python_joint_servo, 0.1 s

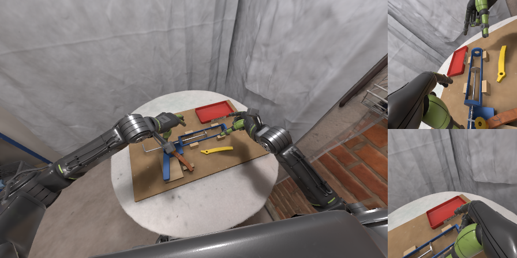R joints -2 38 -8 129 20 -59 84, 467 -212 150, 42 62 -66, 82 -57 -1, 72, tips 15 -12 123, 15 105 124, 6 44 74, -10 40 67, -21 39 60. L joints 47 31 -62 116 34 -66 25, 461 12 137, 19 -5 -98, -69 71 -17, 96, tips 15 12 123, 24 -105 124, 6 -106 125, -10 -40 66, -21 -39 60. Torso joints 423. Base. Head -9 52. Camera 96 -13 625, 61 -10 -79, -16 -99 0
right.servo_j([-0.041, 0.659, -0.145, 2.249, 0.352, -1.029, 1.473])
right.gripper.move(0.072)
right.move_thumb(0.015, -0.012, 0.123)
right.move_index(0.015, 0.105, 0.124)
right.move_middle(0.006, 0.044, 0.074)
right.move_ring(-0.010, 0.040, 0.067)
right.move_little(-0.021, 0.039, 0.060)
left.servo_j([0.828, 0.546, -1.080, 2.028, 0.585, -1.159, 0.439])
left.gripper.move(0.096)
left.move_thumb(0.015, 0.012, 0.123)
left.move_index(0.024, -0.105, 0.124)
left.move_middle(0.006, -0.106, 0.125)
left.move_ring(-0.010, -0.040, 0.066)
left.move_little(-0.021, -0.039, 0.060)
torso.move(0.423)
base.move(0.000, 0.000, 0.000)
head.move(-0.158, 0.908)

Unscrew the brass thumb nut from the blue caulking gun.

right.move_index(0.016, 0.106, 0.124)
right.move_middle(0.007, 0.044, 0.074)
left.servo_j([0.848, 0.554, -1.112, 2.032, 0.658, -1.247, 0.539])
left.move_index(0.024, -0.106, 0.124)
left.move_middle(0.005, -0.106, 0.125)
head.move(-0.160, 0.907)
